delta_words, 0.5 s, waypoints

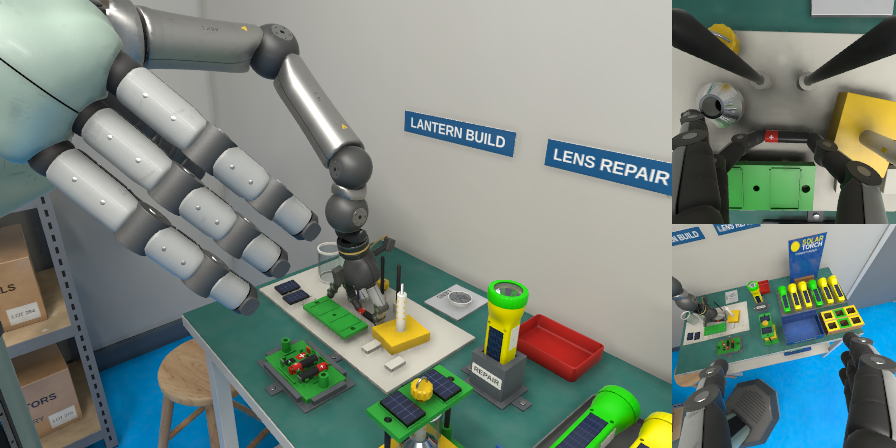R -74 103 272, 58 73 35, 48 3 -88, 126, tips 0 -75 145, 23 74 147, 0 74 147, -23 74 147. L 49 561 831, 16 98 12, 57 1 -82, 47, tips 0 35 145, 23 -92 138, 0 -29 146, -23 -95 136. Base. Camera 587, -1 41 91, 100 2 0

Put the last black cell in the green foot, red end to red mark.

R right 0 tipaway 0 L left 7 up 22 near 4 cw 5 tipright 2 close 15t500494499i500502501m500507499r500511506 B500500500
